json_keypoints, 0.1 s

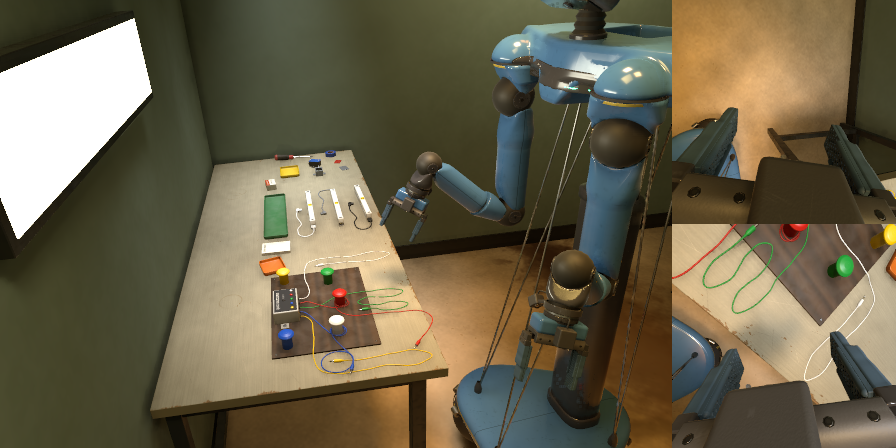R 415 -241 948, 43 -3 -90, 71 -60 36, 94. L 337 431 939, 32 26 -91, 93 -27 25, 94. Base. Camera 851 1098 1706, -16 -87 -46, -97 22 -7
{"right": {"points": [363.1, -237.2, 1056.3, 374.7, -206.9, 927.5, 455.6, -275.6, 969.1]}, "left": {"points": [298.7, 399.3, 1048.7, 389.9, 415.9, 953.5, 283.6, 446.2, 925.3]}, "base": [0.0, 0.0, 0.000]}

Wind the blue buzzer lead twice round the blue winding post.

{"right": {"points": [365.8, -237.2, 1055.3, 377.2, -206.8, 926.5, 458.2, -275.6, 967.9]}, "left": {"points": [301.3, 399.4, 1048.0, 392.1, 416.0, 952.4, 285.8, 446.3, 924.6]}, "base": [18.0, 0.0, 0.000]}
